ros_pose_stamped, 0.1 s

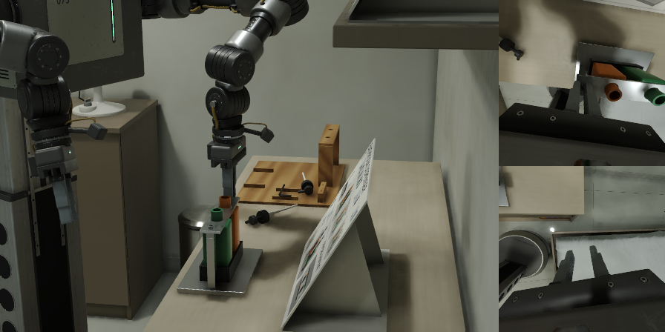R 453 -361 243, 28 -7 -96, 61 -76 23, 30. L 438 108 150, 0 0 -100, 35 -94 0, 9. Camera 1508 -1240 733, -58 76 -29, 80 60 -1
right_pose: {position: {x: 0.4533, y: -0.3611, z: 0.2427}, orientation: {x: 0.931, y: 0.335, z: 0.119, w: 0.080}}
right_gripper: {position: 0.0300}
left_pose: {position: {x: 0.4384, y: 0.1077, z: 0.1501}, orientation: {x: 0.984, y: 0.178, z: 0.000, w: 0.000}}
left_gripper: {position: 0.0089}

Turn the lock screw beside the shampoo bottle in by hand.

right_pose: {position: {x: 0.4538, y: -0.3609, z: 0.2425}, orientation: {x: 0.931, y: 0.336, z: 0.119, w: 0.080}}
left_pose: {position: {x: 0.4394, y: 0.1070, z: 0.1500}, orientation: {x: 0.997, y: -0.074, z: 0.000, w: 0.000}}
left_gripper: {position: 0.0000}
